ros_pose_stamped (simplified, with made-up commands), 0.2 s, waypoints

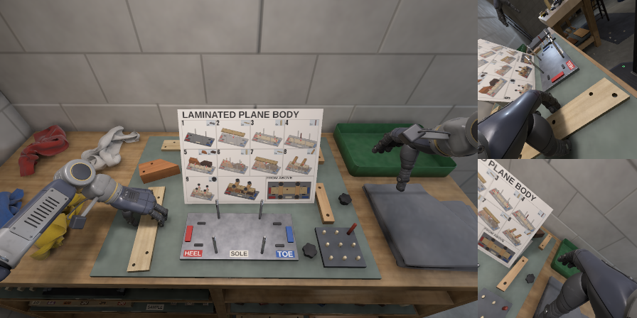R 473 -355 249, 0 0 -100, 100 0 0, 96, tips 15 -12 123, 21 106 124, 4 106 125, -13 107 122, -28 104 102. L 448 270 28, 0 0 -100, -7 100 0, 62, tips 15 -7 125, 24 -85 126, 6 -84 125, -10 -40 66, -21 -39 59. Base. Head 0 46. Camera 114 0 646, 69 0 -72, 0 -100 0
right_pose: {position: {x: 0.4728, y: -0.3553, z: 0.2488}, orientation: {x: -0.707, y: -0.707, z: 0.000, w: 0.002}}
right_gripper: {position: 0.0960}
right_thumb: {thumb_x: 0.0149, thumb_y: -0.0120, thumb_z: 0.1231}
right_index: {index_x: 0.0211, index_y: 0.1056, index_z: 0.1242}
right_middle: {middle_x: 0.0039, middle_y: 0.1063, middle_z: 0.1253}
right_ring: {ring_x: -0.0126, ring_y: 0.1067, ring_z: 0.1216}
right_little: {little_x: -0.0282, little_y: 0.1044, little_z: 0.1022}
left_pose: {position: {x: 0.4476, y: 0.2701, z: 0.0283}, orientation: {x: -0.034, y: 0.999, z: -0.002, w: 0.000}}
left_gripper: {position: 0.0624}
left_thumb: {thumb_x: 0.0154, thumb_y: -0.0073, thumb_z: 0.1246}
left_index: {index_x: 0.0238, index_y: -0.0855, index_z: 0.1255}
left_middle: {middle_x: 0.0058, middle_y: -0.0839, middle_z: 0.1253}
left_ring: {ring_x: -0.0096, ring_y: -0.0397, ring_z: 0.0658}
left_little: {little_x: -0.0211, little_y: -0.0393, little_z: 0.0593}
base: {forward: 0.0000, left: 0.0000, turn_left: 0.000}
head: {pan: -0.001, tilt: 0.802}

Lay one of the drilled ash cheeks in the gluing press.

right_pose: {position: {x: 0.4724, y: -0.3555, z: 0.2490}, orientation: {x: -0.707, y: -0.707, z: 0.000, w: 0.002}}
left_pose: {position: {x: 0.4474, y: 0.2701, z: 0.0283}, orientation: {x: -0.034, y: 0.999, z: -0.001, w: 0.001}}
left_gripper: {position: 0.0544}
left_thumb: {thumb_x: 0.0154, thumb_y: -0.0112, thumb_z: 0.1246}
left_index: {index_x: 0.0237, index_y: -0.0805, index_z: 0.1255}
left_middle: {middle_x: 0.0064, middle_y: -0.0789, middle_z: 0.1253}
left_ring: {ring_x: -0.0097, ring_y: -0.0398, ring_z: 0.0658}
left_little: {little_x: -0.0210, little_y: -0.0392, little_z: 0.0592}
base: {forward: -0.0001, left: 0.0002, turn_left: 0.000}
